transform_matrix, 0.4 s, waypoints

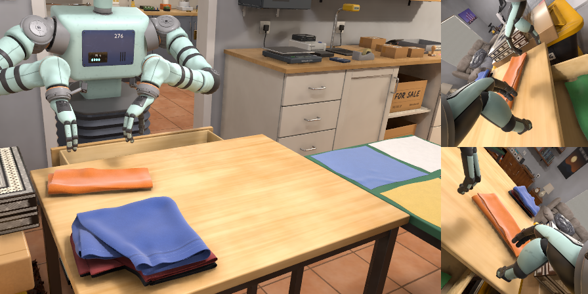R 519 -237 876, -1 0 -100, 100 -5 -1, 55, tips 13 5 105, 18 73 105, 4 73 105. L 531 -58 879, 0 0 -100, -63 78 1, 53, tips 13 -7 104, 18 -72 105, 3 -72 105. Base. Camera 1620 -455 1311, -78 50 -37, 51 86 6
right matrix: 0.048 0.999 -0.009 0.519 0.999 -0.048 -0.001 -0.237 -0.002 -0.009 -1.000 0.876; gripper: 0.055; thumb: 0.013 0.005 0.105; index: 0.018 0.073 0.105; middle: 0.004 0.073 0.105
left matrix: -0.779 -0.627 -0.004 0.531 -0.627 0.779 0.005 -0.058 0.000 0.007 -1.000 0.879; gripper: 0.053; thumb: 0.013 -0.007 0.104; index: 0.018 -0.072 0.105; middle: 0.003 -0.072 0.105
base: 0.000 0.000 0.000

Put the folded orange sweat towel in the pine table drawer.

right matrix: 0.065 0.998 0.001 0.615 0.998 -0.065 0.003 -0.269 0.004 0.000 -1.000 0.867; gripper: 0.053; thumb: 0.013 0.007 0.105
left matrix: -0.399 -0.917 0.002 0.655 -0.917 0.399 -0.001 -0.117 0.000 -0.002 -1.000 0.869; gripper: 0.052; thumb: 0.013 -0.008 0.104; middle: 0.003 -0.071 0.105
